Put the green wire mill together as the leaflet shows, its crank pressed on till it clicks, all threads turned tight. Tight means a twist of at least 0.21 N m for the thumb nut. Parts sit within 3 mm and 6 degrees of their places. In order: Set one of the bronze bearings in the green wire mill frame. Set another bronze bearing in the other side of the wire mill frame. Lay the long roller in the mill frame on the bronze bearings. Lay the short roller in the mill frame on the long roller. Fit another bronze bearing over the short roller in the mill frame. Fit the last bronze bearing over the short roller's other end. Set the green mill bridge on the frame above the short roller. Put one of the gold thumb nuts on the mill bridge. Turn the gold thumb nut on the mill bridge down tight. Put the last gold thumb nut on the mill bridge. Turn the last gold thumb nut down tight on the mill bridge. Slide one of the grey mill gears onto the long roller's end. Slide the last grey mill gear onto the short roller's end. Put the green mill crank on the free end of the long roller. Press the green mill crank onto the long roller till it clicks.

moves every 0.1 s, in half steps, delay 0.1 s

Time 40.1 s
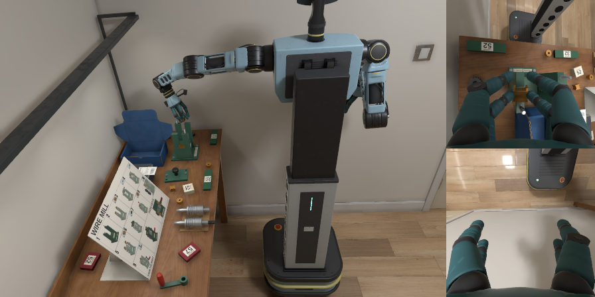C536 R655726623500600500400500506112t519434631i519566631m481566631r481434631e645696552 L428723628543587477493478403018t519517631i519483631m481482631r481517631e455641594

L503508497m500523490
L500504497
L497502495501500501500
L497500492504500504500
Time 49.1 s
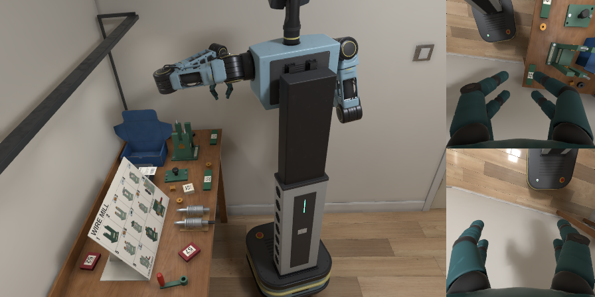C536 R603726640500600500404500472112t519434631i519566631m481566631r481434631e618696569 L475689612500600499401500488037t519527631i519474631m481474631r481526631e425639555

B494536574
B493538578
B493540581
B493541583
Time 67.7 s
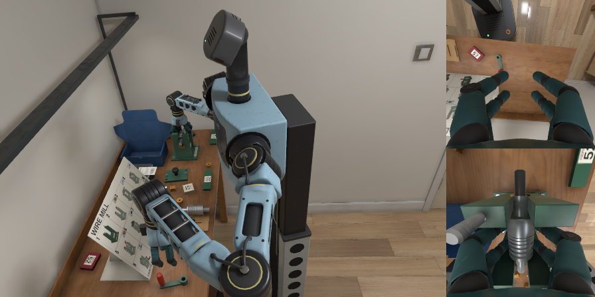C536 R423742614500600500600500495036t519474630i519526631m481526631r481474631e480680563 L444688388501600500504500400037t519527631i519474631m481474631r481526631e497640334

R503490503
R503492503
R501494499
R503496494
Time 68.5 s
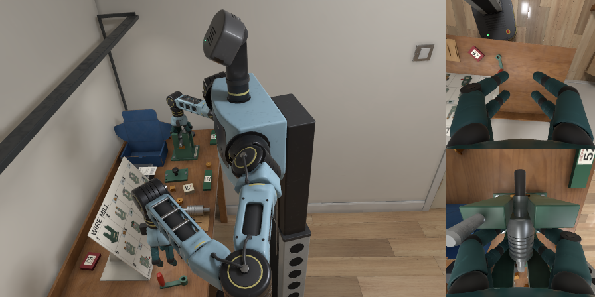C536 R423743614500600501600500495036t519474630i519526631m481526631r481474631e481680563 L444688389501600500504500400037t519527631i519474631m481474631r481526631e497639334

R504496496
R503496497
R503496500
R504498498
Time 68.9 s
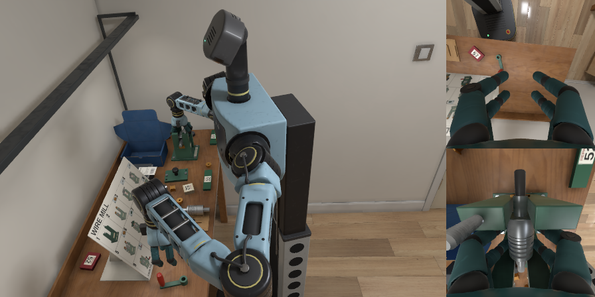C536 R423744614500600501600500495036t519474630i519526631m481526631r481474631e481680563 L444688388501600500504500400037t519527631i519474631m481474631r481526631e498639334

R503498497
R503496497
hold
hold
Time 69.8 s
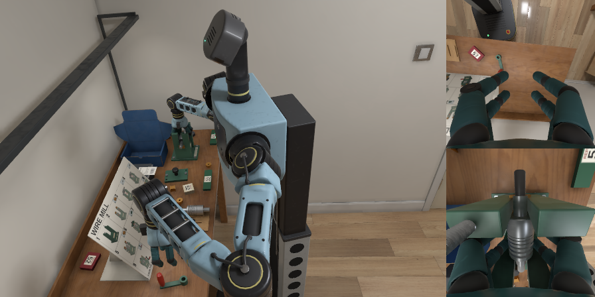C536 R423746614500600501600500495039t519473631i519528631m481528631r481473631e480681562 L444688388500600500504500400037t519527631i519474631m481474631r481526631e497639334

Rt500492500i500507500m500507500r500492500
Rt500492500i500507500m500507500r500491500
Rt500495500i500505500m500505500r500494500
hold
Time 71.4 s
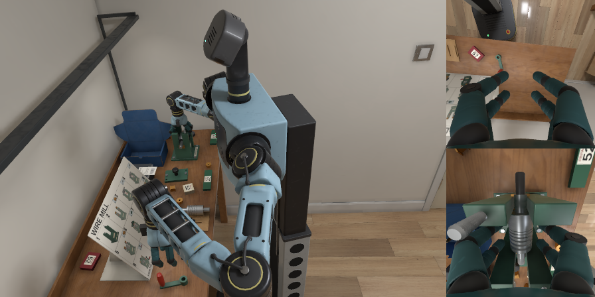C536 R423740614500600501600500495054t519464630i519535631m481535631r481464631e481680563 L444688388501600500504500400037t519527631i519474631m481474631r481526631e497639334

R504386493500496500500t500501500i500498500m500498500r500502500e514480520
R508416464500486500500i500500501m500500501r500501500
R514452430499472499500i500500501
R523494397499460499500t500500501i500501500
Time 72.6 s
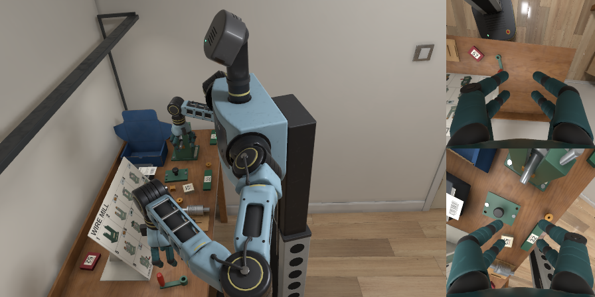C536 R432731572500600502586499551054t519465631i519535631m481535631r481465631e506684552 L444688388501600500504500400037t519527631i519474631m481474631r481526631e497639334

R530546361497444500500
R529546362497444500500
R529546362497444500500e521494489
R529546362497446500500e512496492
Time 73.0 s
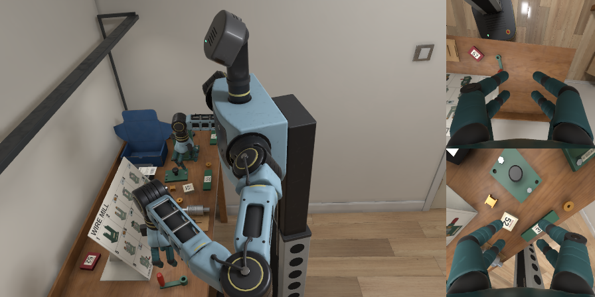C536 R436739549500600502566499575054t519465631i519535631m481535631r481465631e513684547 L444689388500600500504500400037t519527631i519474631m481474631r481526631e497640334

R529548362496446499500e503502494
R529548362497446500500e492508491
R528546364497446500500
R528544370497448500500
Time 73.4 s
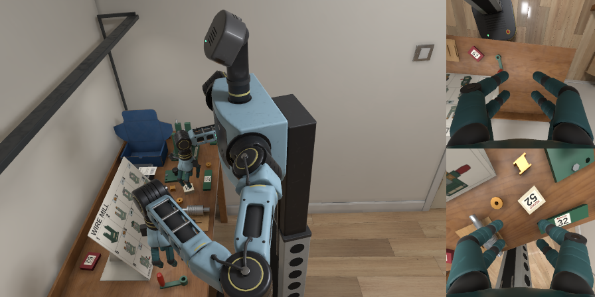C536 R441747526500600501539499592054t519465631i519535631m481535631r481465631e514684546 L444689388500600500504500400037t519527631i519474631m481474631r481526631e497639334

R526540381497452500500
R523532405497460500500
R516522431497472500500
R509512460497484500500
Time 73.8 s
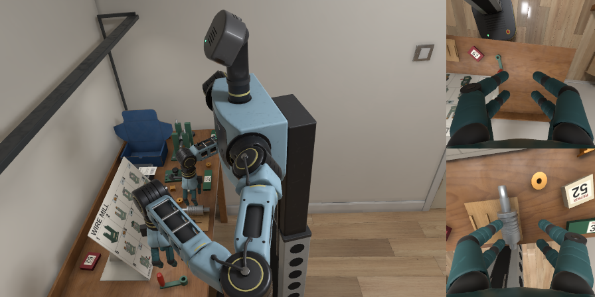C536 R445754506500600501512499599054t519465631i519535631m481535631r481465631e511687543 L444689388500600500504500400037t519527631i519474631m481474631r481526631e497639334

hold
hold
hold
hold
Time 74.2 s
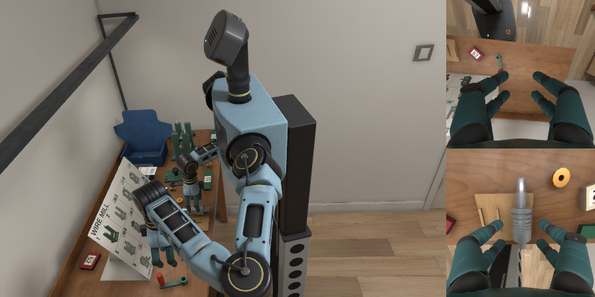C536 R446756500500600500505500600054t519465631i519535631m481535631r481465631e510688541 L444689388500600500504500400037t519527631i519474631m481474631r481526631e497639334

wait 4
R502502504
hold
hold
hold
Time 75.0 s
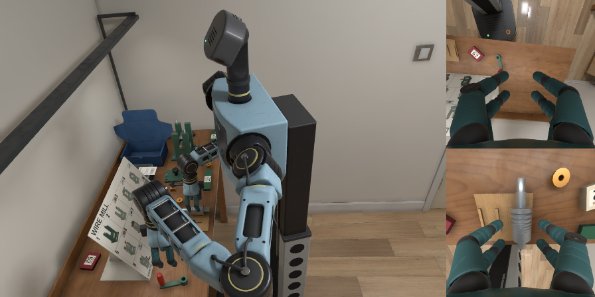C536 R446756501500600500505500600054t519465631i519535631m481535631r481465631e510688541 L444689388500600500504500400037t519527631i519474631m481474631r481526631e497639334

R499514504
R497530506500498500500e487504502
R496540504e486506501
R497540503
R500536503
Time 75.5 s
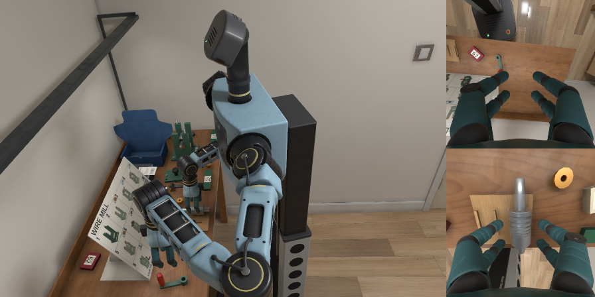C536 R445760501500600500505500600054t519465631i519535631m481535631r481465631e508689541 L444689388500600500504500400037t519527631i519474631m481474631r481526631e497639334

R500532503
R501522501500500500500
hold
hold
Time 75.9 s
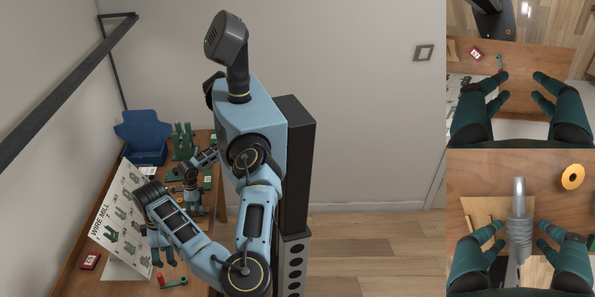C536 R445765501500600500504500600054t519465631i519535631m481535631r481465631e507689540 L444689388500600500504500400037t519527631i519474631m481474631r481526631e497639334

Rt500506500i500494500m500494500r500506500
Rt500503500i500495500m500496500r500504500
Rt500514497i500479496m500480496r500520496
Rt500506499i500495500m500495500r500505500
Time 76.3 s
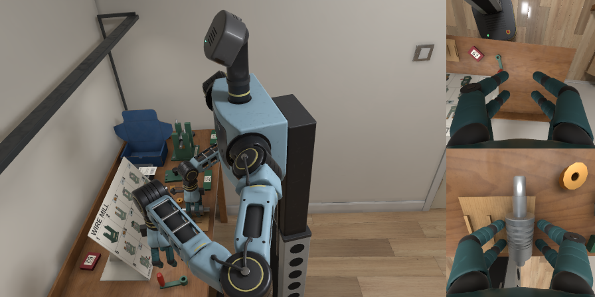C536 R445766501500600500504500600048t519468632i519532631m481532631r481468631e507690540 L444689388500600500504500400037t519527631i519474631m481474631r481526631e497639334

Rt500505500i500495500m500496501r500499500
Rt500509498i500486497m500487498r500514497
Rt500521493i500467487m500469488r500533488
Rt500531486i500455474m500456475r500546475
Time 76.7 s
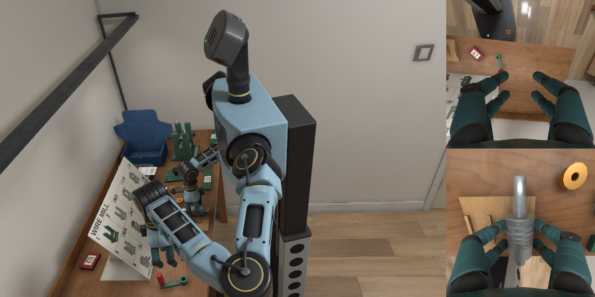C536 R445766501500600500504500600038t519473631i519527631m481527631r481472631e507690540 L444689388500600500504500400037t519527631i519474631m481474631r481526631e497639334

hold
hold
R502478504
R500456506
R497436521499492501500
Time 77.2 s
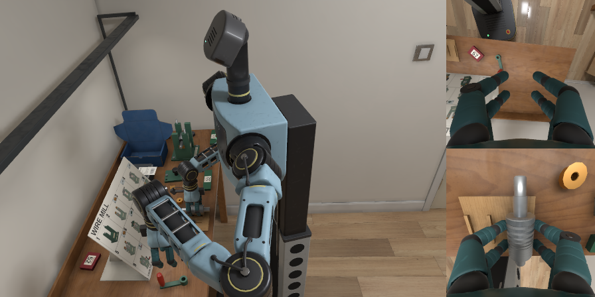C536 R445765502500600501504499600036t519474630i519526631m481526631r481474631e507690540 L444689388501600500504500400037t519527631i519474631m481474631r481526631e497640334

R494432543500482500500
R487428580500468500500e491462576
R481432612500456500500e486446597
R476436632500448500500e483430609
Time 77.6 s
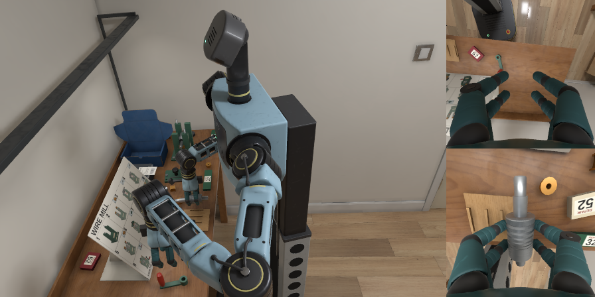C536 R443754510500600500493500600036t519474630i519526631m481526631r481474631e508686547 L444689388500600500504500400037t519527631i519474631m481474631r481526631e497639334

R474442640500444500500e483422603
R474444640501444501500e484414593
R474446640501444501500e489412581
R474444637501444501500e492416566
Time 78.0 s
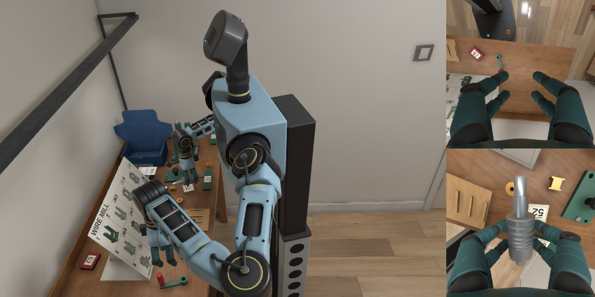C536 R439745533500600499462501592036t519474630i519526631m481526631r481474631e506674564 L444688388501600500504500400037t519527631i519474631m481474631r481526631e497640334

R474444637501444501500e502438540
R474444637501444501500e513474509
R475444639503444503500e516506488
R477444640504444501500e508522483
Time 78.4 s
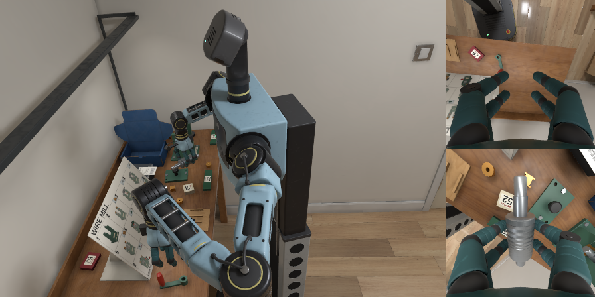C536 R434737557500600499434501575036t519474630i519526631m481526631r481474631e507662572 L444688388501600500504500400037t519527631i519474631m481474631r481526631e497639334

R478444639503444500500e493512496
R479446634503446500500e477492514
R479446631503446500500e469488520
R479448629503448500500e463488520
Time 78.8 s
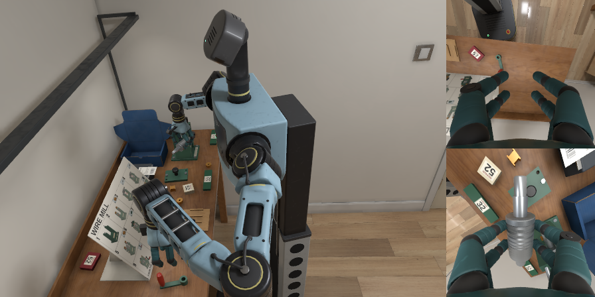C536 R430729580500600499414500550036t519474630i519526631m481526631r481474631e506664571 L444688388500600500504500400037t519527631i519474631m481474631r481526631e497639334

R479448629503448500500
R479448626501448501500
R471452640506448503500
R499508501497504500500i500462477m500470481r500553473
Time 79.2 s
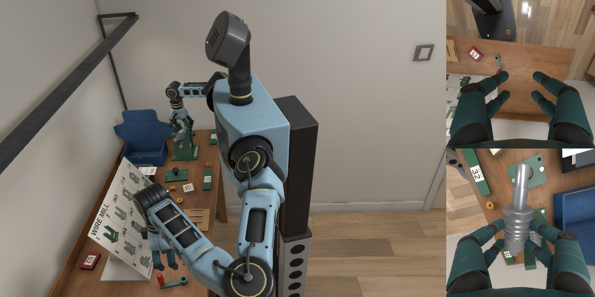C536 R428719597500600499403501523023t520473630i519512627m481503622r481472631e500662575 L445689385500600501504501400037t519527631i519474631m481474631r481526631e497639334

R509544454494522495500t499517493i500486493m500490496r500529482e526520483
Rm500488495r500529482e540524479
Rt500516493m500486494r500527483
Rt500516492i500486492m500485493
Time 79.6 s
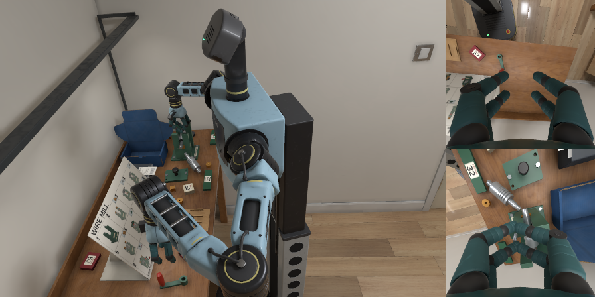C536 R426722596501600498404501528000t518490626i519498621m481500620r481493626e500662575 L443688389501600499504499400037t519527631i519474631m481474631r481526631e497639334

R515512486t500487505i500525510m500523511r500483505
Rt500486505i500526510m500525510r500484504
Rr500484504
R499504504r500490502
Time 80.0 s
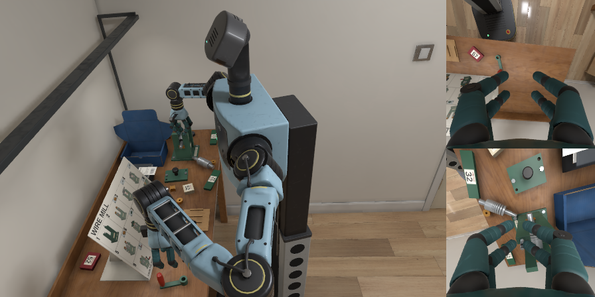C536 R428723594501600498404502528019t519480630i519516629m481516629r481482630e501662575 L444689387500600500504500400037t519527631i519474631m481474631r481526631e497640334

hold
R504484493m500502501r500499500
R505466488t500498500i500503500m500503501r500498500
R503452481t500489500i500511500m500511500r500489500
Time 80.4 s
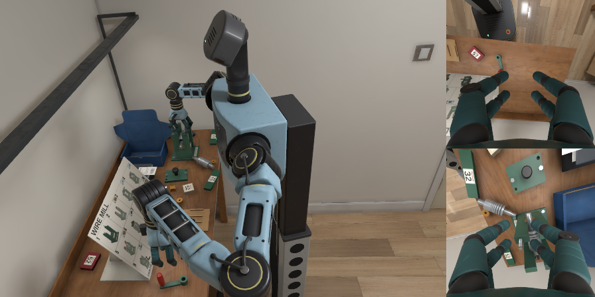C536 R428722594501600497404502529032t519476631i519524631m481524631r481476631e501662575 L444688388501600500504500400037t519527631i519474631m481474631r481526631e497640334

R500444476
R498446472
R500454470m500504500
R502470477
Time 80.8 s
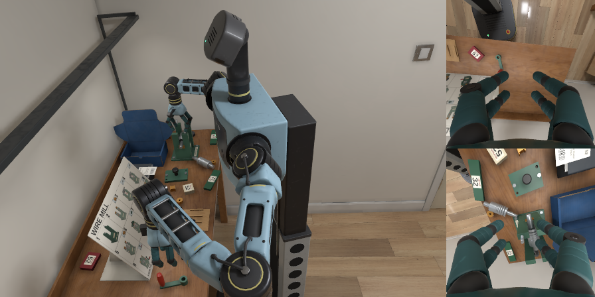C536 R428714590501600497404502529052t519466631i519534631m481534631r481466631e502661575 L444688388500600500504500400037t519527631i519474631m481474631r481526631e497640334

R502484486
hold
hold
R503498500
hold
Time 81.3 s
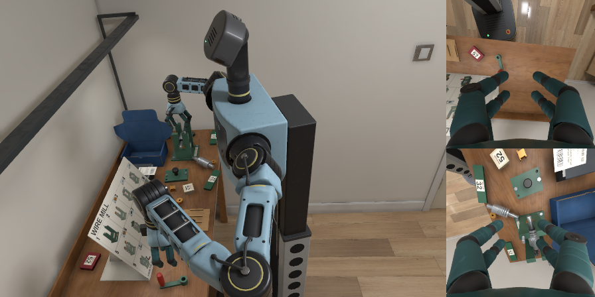C536 R428711588501600497404502529053t519465631i519534631m481535631r481465631e502661575 L444688388500600500504500400037t519527631i519474631m481474631r481526631e497640334

R508498500t500505500i500495500m500495500r500505500
R526498501500504500500
R551498503500508500500t500505500i500495500m500495500r500505500
R582498504501512501500t500502500i500498500m500498500e573504466
R609500504501514501500t500510498i500485497m500485497r500515497
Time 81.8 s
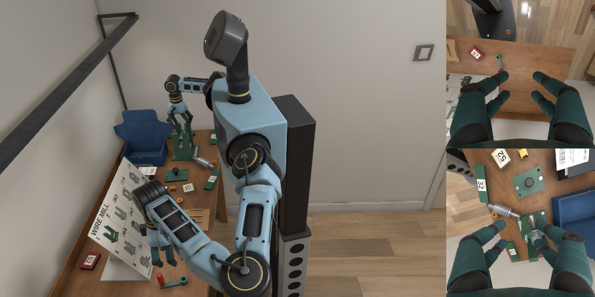C536 R431711588501600497405502530044t519470631i519531631m481531631r481469631e505662574 L444689388501600500504500400037t519527631i519474631m481474631r481526631e497640334

R626504506503518500500t500503499i500496499m500496499r500505499e598516429
R624522506501520499500t500499500i500500501m500499500r500499500e588526420
R596560503501520499500t500496501i500505501m500505501r500495501e561538420
R567598503501520499500i500504501e533550425
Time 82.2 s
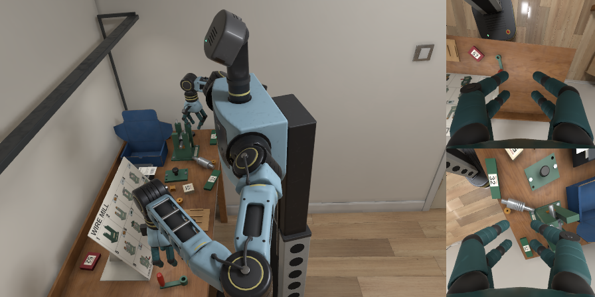C536 R450712589500600498408501539033t519474630i519524630m481524630r481476630e521664563 L444688388500600500504500400037t519527631i519474631m481474631r481526631e497639334

R544624502501520499500e512550436
R534634501501520499500
R533636500503518500500r500499500
R533634500503518500500
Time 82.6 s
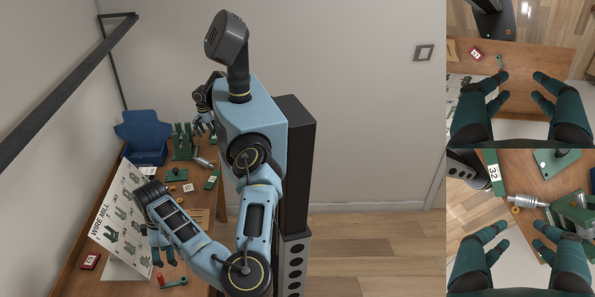C536 R459730590500600498413501550040t519472631i519528631m481528631r481473631e525672552 L444688388500600500504500400037t519527631i519474631m481474631r481526631e497639334

R533628500501518501500
R528614501501516501500
R521588500501512501500
R514560499503508500500
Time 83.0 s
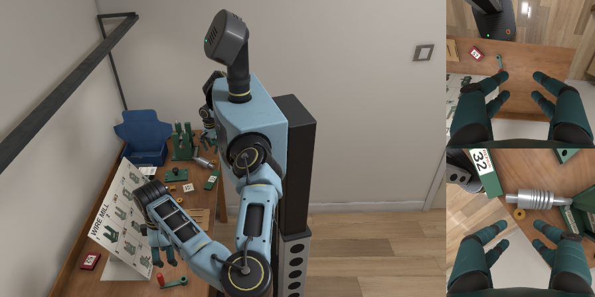C536 R465752590500600499419501559040t519472631i519528631m481528631r481472631e523677546 L444688388500600500504500400037t519527631i519474631m481474631r481526631e497639334

R508532500
hold
hold
hold
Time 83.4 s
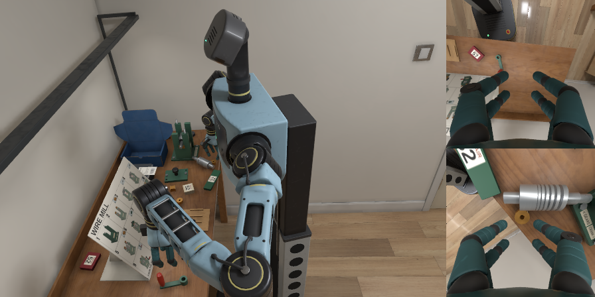C536 R466759590500600500421500561040t519472631i519528631m481528631r481472631e522679544 L444688388500600500504500400037t519527631i519474631m481474631r481526631e497639334

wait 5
R499500499
hold
hold
hold
R500512500
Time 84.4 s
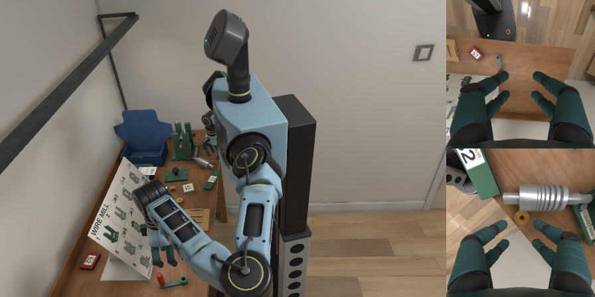C536 R466760590500600500421500561040t519472631i519528631m481528631r481472631e522679544 L444688388500600500504500400037t519527631i519474631m481474631r481526631e497639334

R497526500499502501500
R496536502
R496536502
R500534500
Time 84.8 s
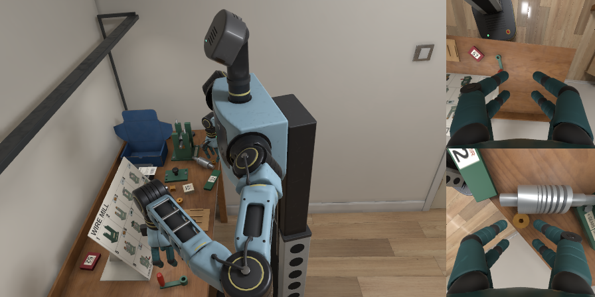C536 R465764590500600499422500562040t519472631i519528631m481528631r481472631e520681545 L444688388500600500504500400037t519527631i519474631m481474631r481526631e497639334

R500530500
R501520499
hold
hold
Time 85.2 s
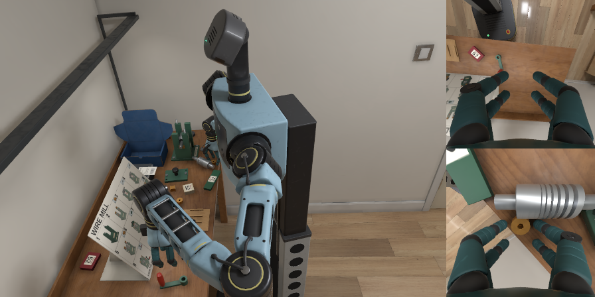C536 R465768590500600499422500562040t519472631i519528631m481528631r481472631e518682545 L444688388500600500504500400037t519527631i519474631m481474631r481526631e497639334

Rt500506500i500495500m500495500r500506500
Rt500510500m500490500r500510500
Rt500505500m500494500r500505500
Rt500505500i500495500m500496500r500505500
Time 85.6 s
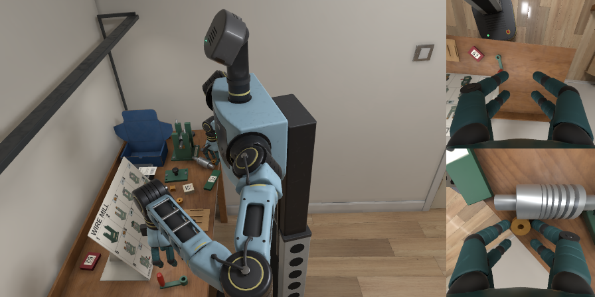C536 R465768590500600499422500562030t519478631i519524631m481523631r481478631e518682544 L444688388500600500504500400037t519527631i519474631m481474631r481526631e497639334

Rt500503500i500495500m500497500r500503500
Ri500498500
Rt500504498i500493498m500494498r500506498
Rt500509496i500486495m500488495r500512495
Rt500513495i500480492m500483493r500517493
Rt500512496
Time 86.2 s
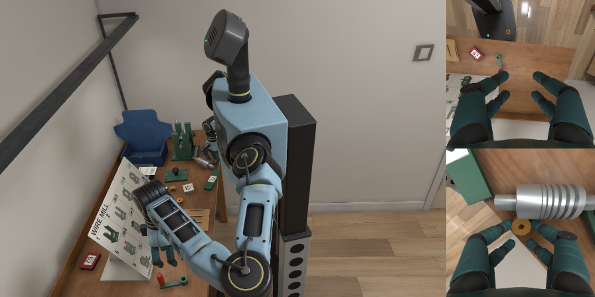C536 R465768590500600499422500562025t519481631i519522631m481515629r481485629e518682544 L444688388500600500504500400037t519527631i519474631m481474631r481526631e497639334

Rt500513496i500479493m500491497
Ri500480493r500505498
hold
hold
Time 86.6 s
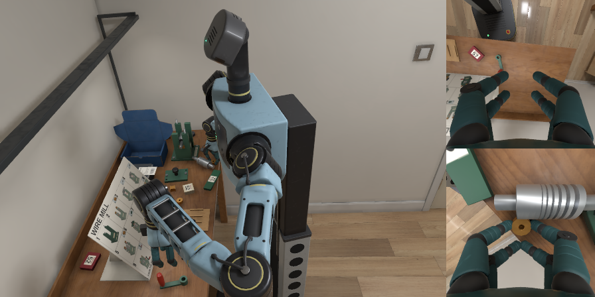C536 R465769590500600499422500562023t519482630i519521631m481506626r481494626e518682544 L444688388500600500504500400037t519527631i519474631m481474631r481526631e497639334

R505492512t500510497i500482494m500497499r500503499
R506484527i500483495m500499500r500502500
R497484548t500509497i500484495r500501500
R484490563i500485495m500500501r500501500
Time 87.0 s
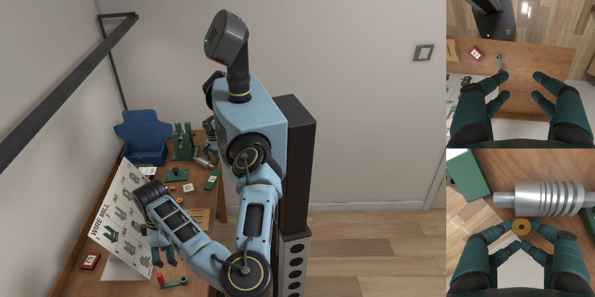C536 R466768592500600499422500562024t519481631i519521631m481506627r481493627e518682545 L444688388500600500504500400037t519527631i519474631m481474631r481526631e497639334

R472496574t500508497i500487495m500501500r500499500
R469500574t500507498i500488496m500502500
R475506558i500489497m500502501r500498501
R484510539503500500500t500505499i500492498
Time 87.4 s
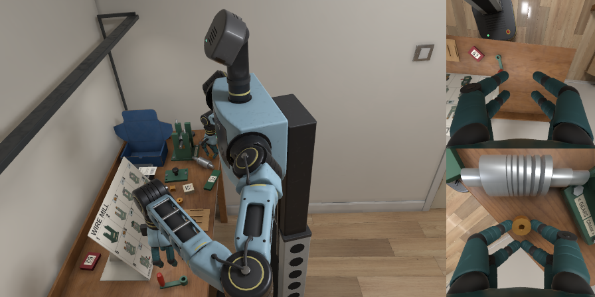C536 R462767603500600499422500562024t519481631i519522631m481508627r481492627e511681552 L444688388500600500504500400037t519527631i519474631m481474631r481526631e497639334

R494510519t500502499i500497499m500500501r500500501
Rt500499500i500501500m500500499r500500499
Rt500497500i500503500m500502500r500498500
Rt500495500i500505500m500504500r500495500
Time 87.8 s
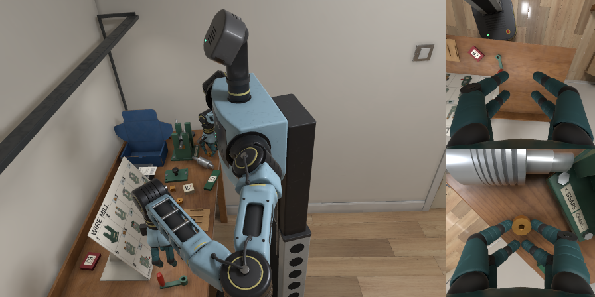C536 R460768608500600500422500562027t519480631i519523631m481509628r481492628e506681556 L444688388500600500504500400037t519527631i519474631m481474631r481526631e497639334

Rt500489500i500510499m500516502r500484502
Rt500493500i500506500m500516503r500484503
Ri500502500m500514502r500486503
Rm500509502r500491502
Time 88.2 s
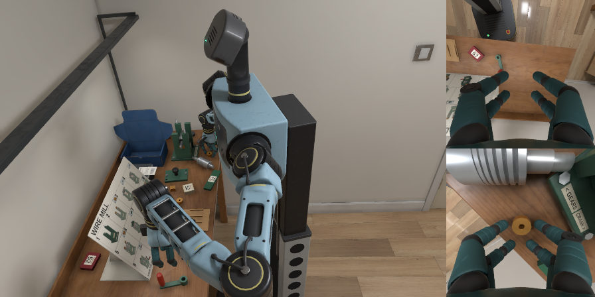C536 R460768608500600500422500562042t519472631i519530631m481520629r481481629e506681555 L444688388500600500504500400037t519527631i519474631m481474631r481526631e497639334

Rm500505501
hold
Rr500498500
Rm500501500
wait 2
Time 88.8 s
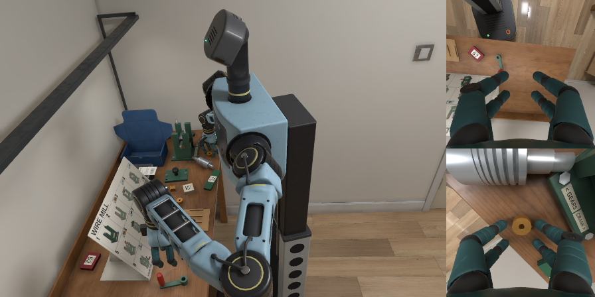C536 R460768608500600500422500562042t519471631i519529631m481529631r481471631e506681555 L444688388500600500504500400037t519527631i519474631m481474631r481526631e497639334

R500478500
R500456500t500494500i500506500m500506500r500494500
R500430497500494500500
R500414494500486500500m500506500
R496396486500464500500
